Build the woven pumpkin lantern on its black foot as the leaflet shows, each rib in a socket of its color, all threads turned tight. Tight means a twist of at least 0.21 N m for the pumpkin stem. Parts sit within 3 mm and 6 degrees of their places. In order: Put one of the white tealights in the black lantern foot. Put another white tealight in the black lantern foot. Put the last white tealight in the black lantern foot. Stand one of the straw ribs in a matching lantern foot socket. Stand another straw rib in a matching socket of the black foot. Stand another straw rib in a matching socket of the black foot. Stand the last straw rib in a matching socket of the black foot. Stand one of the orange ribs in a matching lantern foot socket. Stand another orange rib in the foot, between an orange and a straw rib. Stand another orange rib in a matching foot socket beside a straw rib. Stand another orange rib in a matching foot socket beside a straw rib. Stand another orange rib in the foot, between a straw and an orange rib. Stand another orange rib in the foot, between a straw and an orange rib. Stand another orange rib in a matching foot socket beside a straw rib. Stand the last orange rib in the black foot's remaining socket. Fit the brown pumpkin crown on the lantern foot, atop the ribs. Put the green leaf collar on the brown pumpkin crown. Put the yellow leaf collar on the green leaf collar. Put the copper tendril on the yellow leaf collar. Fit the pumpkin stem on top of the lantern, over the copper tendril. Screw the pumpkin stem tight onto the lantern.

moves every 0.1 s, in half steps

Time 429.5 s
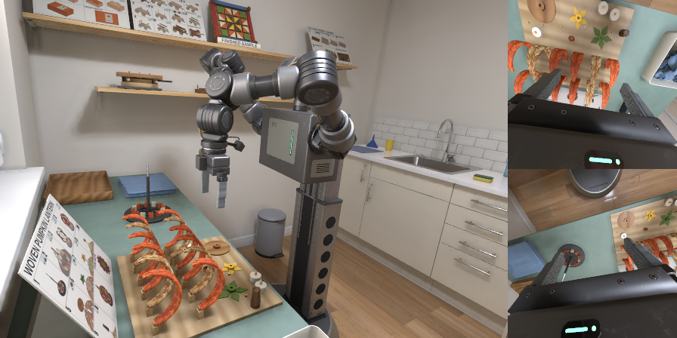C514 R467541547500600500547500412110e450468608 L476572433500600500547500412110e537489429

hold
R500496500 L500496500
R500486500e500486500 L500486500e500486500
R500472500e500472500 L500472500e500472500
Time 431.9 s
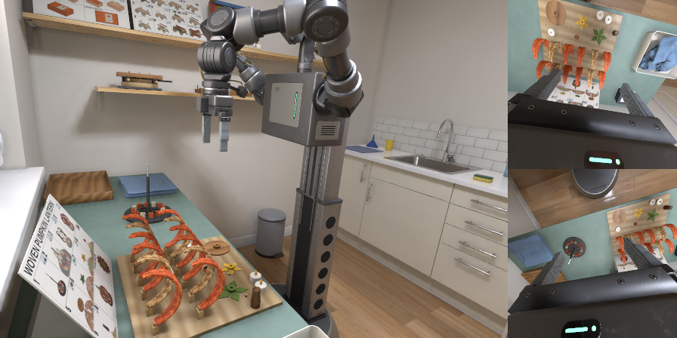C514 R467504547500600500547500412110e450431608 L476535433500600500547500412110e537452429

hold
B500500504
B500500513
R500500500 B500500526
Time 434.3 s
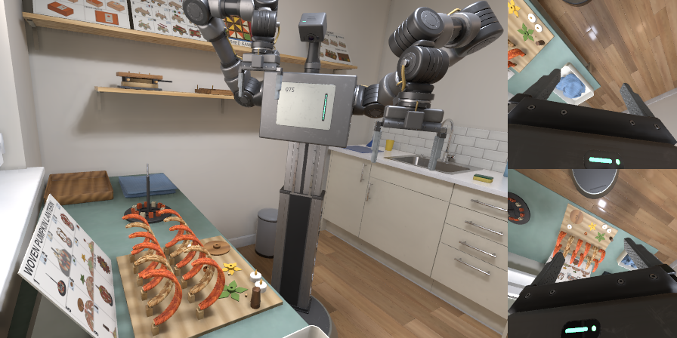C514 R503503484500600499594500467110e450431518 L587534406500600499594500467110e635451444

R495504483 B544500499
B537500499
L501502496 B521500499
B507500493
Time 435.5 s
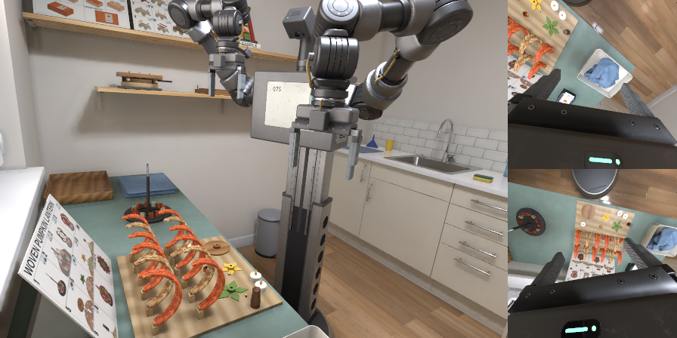C514 R478505487501600501581500442110e437431537 L536536389501600501581500442110e593452414

R513492515 B499500479
L511492511
R505500497 L507500498
hold
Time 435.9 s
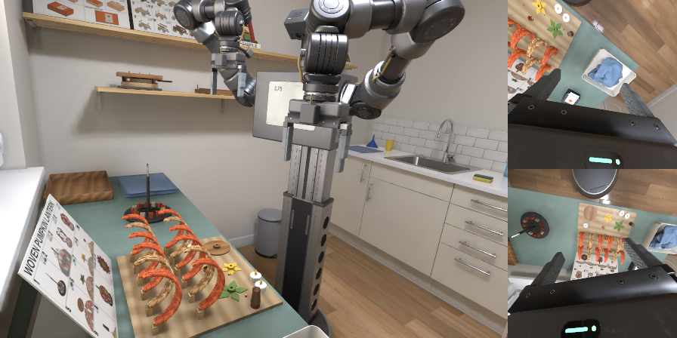C514 R478503493500600500579500439110e437430542 L532534393500600500579500439110e589451413

hold
hold
L501496508
hold
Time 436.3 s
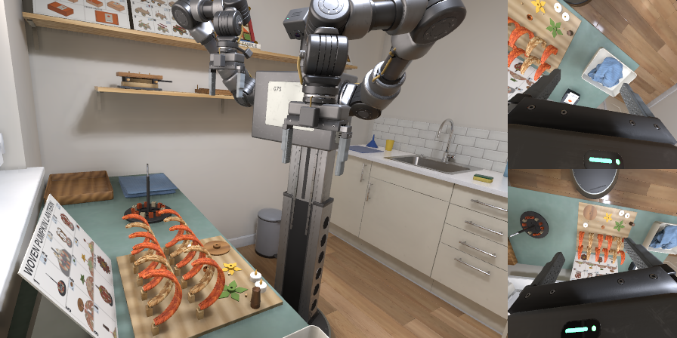C514 R477504492500600500579500439110e437431541 L532535392500600500579500439110e589452413

hold
hold
hold
R494522498499502502500e500500500 L503502500
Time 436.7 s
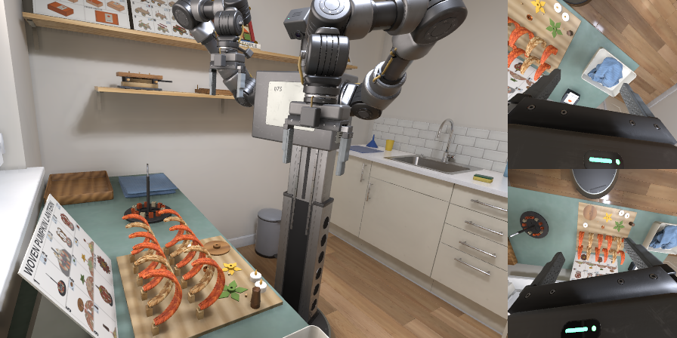C514 R477504492500600500579500439110e437431541 L532535392500600500579500439110e589452413

R489548501498506506460e498504496 L510500503
R482582504497510508460e488522480 L521500506
R477606500495514509460 L529502505
R472624496494516511460 L539506502
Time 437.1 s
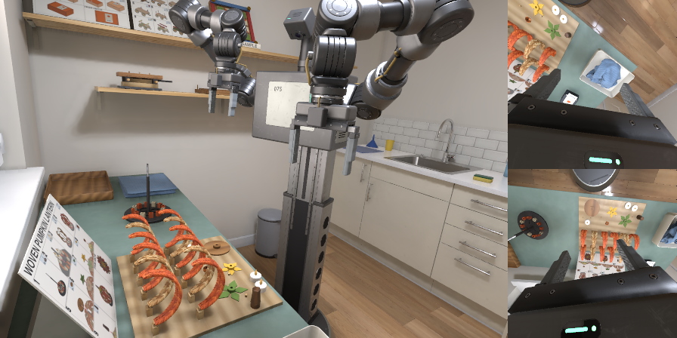C514 R474519492495600498575502434086e434435537 L536535393500600500579500439110e593452413

R470634497493516512463 L544510502
R470636497493516512500e483572431 L550510504
R470636499492518514500 L555508508
R472636501490518513500 L561508510
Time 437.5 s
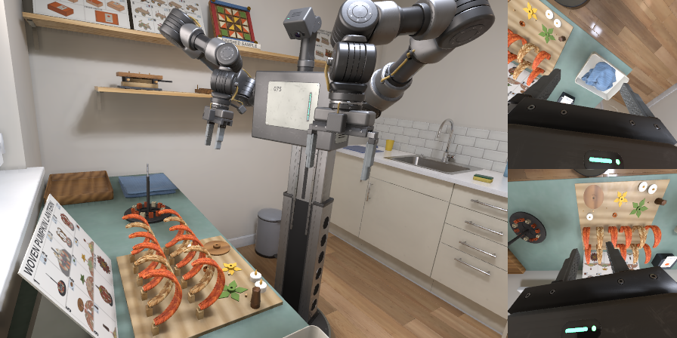C514 R467550491485599494565506424049e431450523 L547537394500600500579500439110e603453412

R472634501490516513500e496598428 L564510509
R471634498490516513500e511586430 L562508508
R467636497490516513500e516594434 L562508508
R468636498490516513500e509614443 L561510507
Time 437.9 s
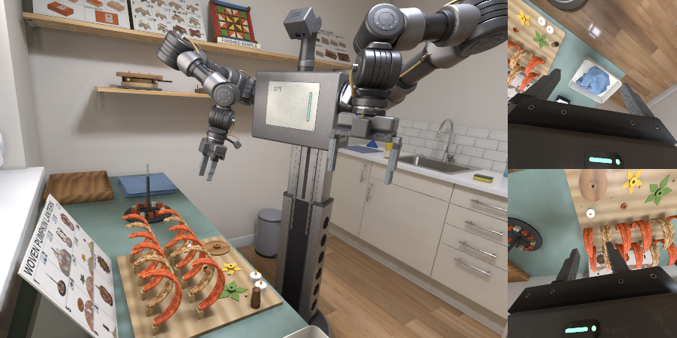C514 R461578491476597490555505417049e432470508 L560539396500600500579500439110e616456413

R470634497489516511500e507626455 L558510507
R468636498489516511500e503636470 L552508508
R468634498489516511500e500642484 L548506507e529510508
R470626499489516511500 L542506505
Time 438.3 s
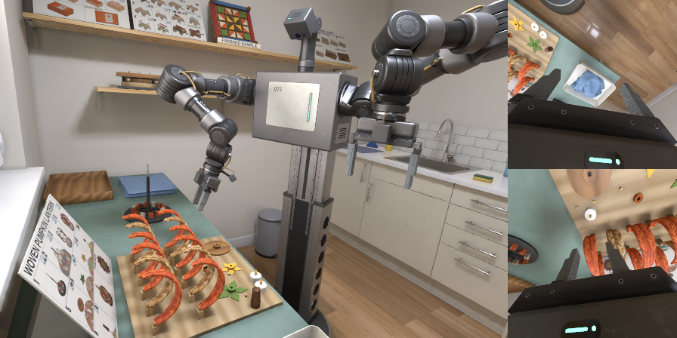C514 R455606490467594487545503411049e432497502 L571541397500600500579500439110e627459415

R471616498489514511500 L532504505
R476594499491510508500 L525504504
R484562498492506507500e500566513 L516502502
R490534500496504505500e496542512 L509500502
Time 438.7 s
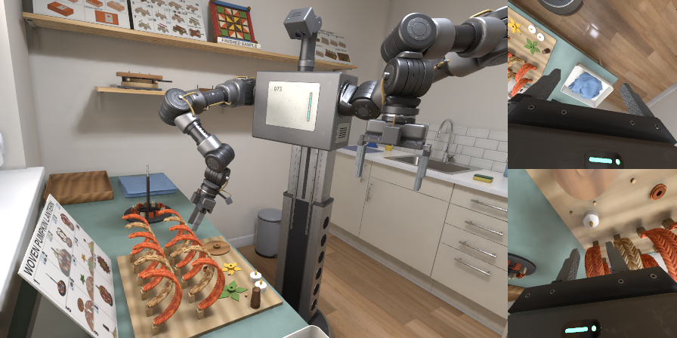C514 R451623490461591484539500408049e433516503 L575542398500600500579500439110e632460416

R494512501499502502500e498516506
hold
R500500500
R501502498
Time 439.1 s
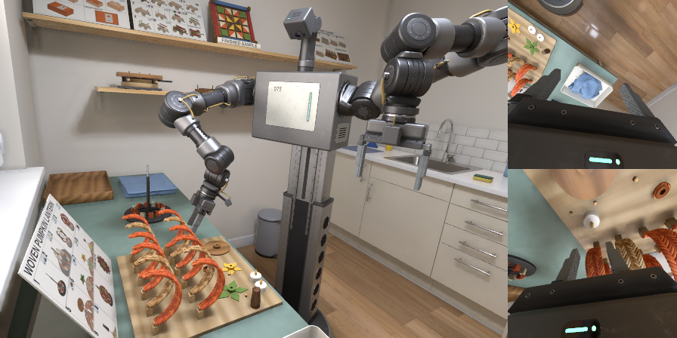C514 R451624490461591484538500408049e433518504 L575542398500600500579500439110e632460416

R502516497
R504534495e500538513
R505554497e499562524
R502566497e497574533
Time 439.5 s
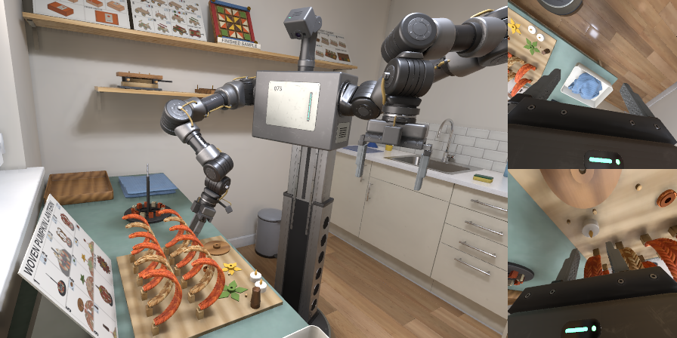C514 R452630489461591484538500408049e433525506 L576542398500600500579500439110e632460416

R501564498e498566532
R500552500e500550526
R501540498
R502530501
